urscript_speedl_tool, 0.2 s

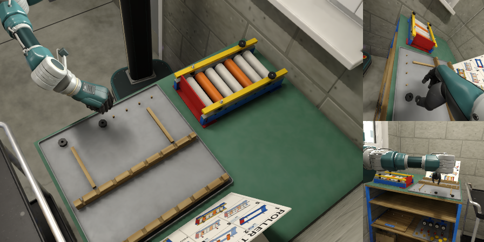R -219 901 586, 1 100 0, 100 -1 6, 23, tips 15 20 124, 15 73 125, 6 43 74, -10 40 66, -21 39 60. Base. Camera 1013, 5 86 51, 100 -5 0

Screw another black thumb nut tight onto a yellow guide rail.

speedl(in_tool([-0.017, -0.031, 0.171, 0.00, 0.00, 0.00]), a=5)
rq_move(194)
set_thumb([0.000, 0.000, 0.000])
set_index([0.000, 0.000, 0.000])
set_middle([0.000, 0.000, 0.000])
set_ring([0.000, 0.000, 0.000])
set_little([0.000, 0.000, 0.000])
set_base([0.000, 0.000, 0.00])
